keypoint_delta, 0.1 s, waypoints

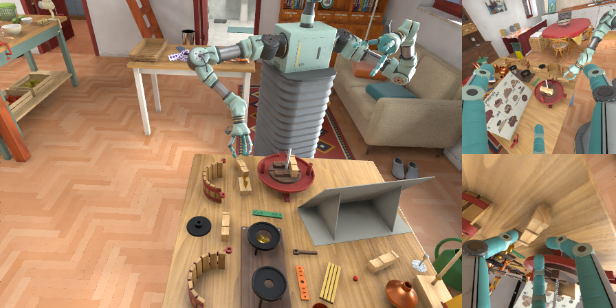R 87 860 1124, 17 84 -52, 95 0 30, 42, tips 0 -45 147, 18 11 146, -18 11 146. L 603 399 1218, -79 32 -52, -61 -28 74, 142, tips 0 82 147, 71 -41 147, -71 -41 147. Base. Camera 940, 2 61 79, 100 -3 0

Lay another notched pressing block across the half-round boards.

R500517498495501499504501502t500500500i500500500m500500500 L500500501500500499500500499
